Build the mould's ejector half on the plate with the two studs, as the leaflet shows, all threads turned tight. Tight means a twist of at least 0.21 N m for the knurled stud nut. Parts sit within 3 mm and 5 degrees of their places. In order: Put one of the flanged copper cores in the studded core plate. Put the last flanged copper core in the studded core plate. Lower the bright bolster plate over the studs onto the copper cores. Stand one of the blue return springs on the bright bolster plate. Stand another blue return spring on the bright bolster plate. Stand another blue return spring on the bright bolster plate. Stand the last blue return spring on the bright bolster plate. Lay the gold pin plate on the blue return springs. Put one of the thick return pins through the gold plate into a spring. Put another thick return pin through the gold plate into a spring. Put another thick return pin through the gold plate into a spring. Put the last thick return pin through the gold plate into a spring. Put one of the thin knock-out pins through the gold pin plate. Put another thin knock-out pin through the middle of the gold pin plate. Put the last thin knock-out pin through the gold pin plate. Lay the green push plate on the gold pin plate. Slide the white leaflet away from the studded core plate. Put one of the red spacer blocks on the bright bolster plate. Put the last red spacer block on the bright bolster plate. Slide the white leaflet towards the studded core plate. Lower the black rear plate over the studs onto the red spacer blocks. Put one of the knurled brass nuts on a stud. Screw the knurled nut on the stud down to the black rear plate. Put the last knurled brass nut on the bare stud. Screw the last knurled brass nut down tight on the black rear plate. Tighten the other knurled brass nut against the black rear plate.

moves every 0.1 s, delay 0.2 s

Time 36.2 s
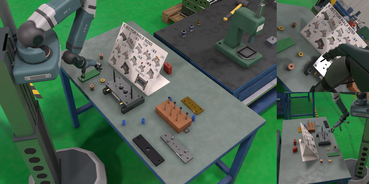C546 R427802574500600500570500571096t515488623i521606624m504606625e439671581

hold
R503499504
R509499510
R516498518
R523496526500499500500
R528495532
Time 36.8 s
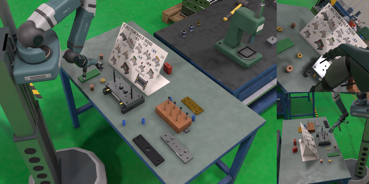C546 R430802577500600500570500571096t515488623i521606624m504606625e439670580

R531495535
R532495535
R531495535500499500500
R531495536
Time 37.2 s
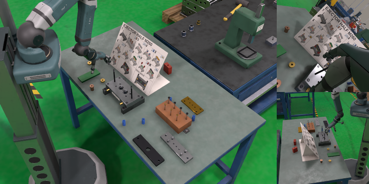C546 R441800590500600500569500572096t515488623i521606624m504606625e436662579

R531495536
R531495535
R530496533
R525496528
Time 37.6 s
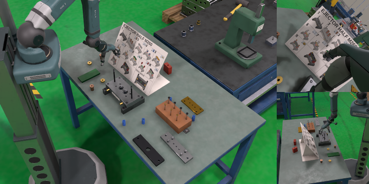C546 R454798605499600500569500573096t515488623i521606624m504606625e434658578

R519497521
R511498513
hold
hold
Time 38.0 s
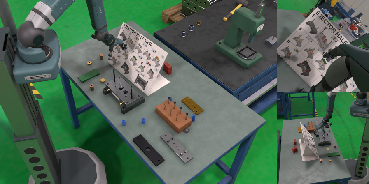C546 R464797616499600500569500573096t515488623i521606624m504606625e434658578

hold
hold
B499500499
B490500493
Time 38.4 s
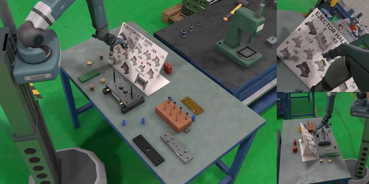C546 R464797616499600500569500573096t515488623i521606624m504606625e434658578

B476500483
B460501472
R497497498 B449502464
B442502459
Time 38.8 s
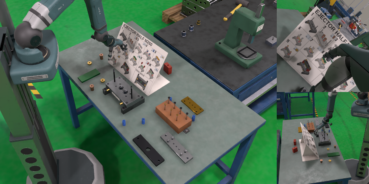C546 R462797613499600500571500571096t515488623i521606624m504606625e431658576

B441502459
B445502462
B454502468
R501501500 B468501478
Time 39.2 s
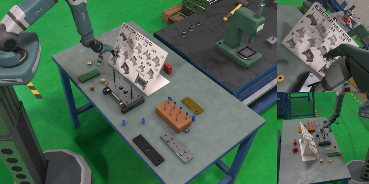C546 R448797598500600501579500562096t515488623i521606624m504606625e415658566

B484500490
R502502501 B502500492
R502501501 B520500482
R503501500 B536499466
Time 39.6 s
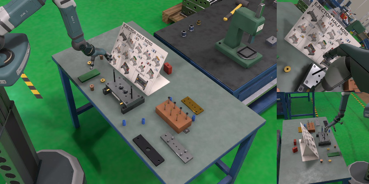C546 R440796591500600501582500557096t515488623i521606624m504606625e404658560

R504501498 B548498451
B556497443
R501500499 B560497439
B560497440
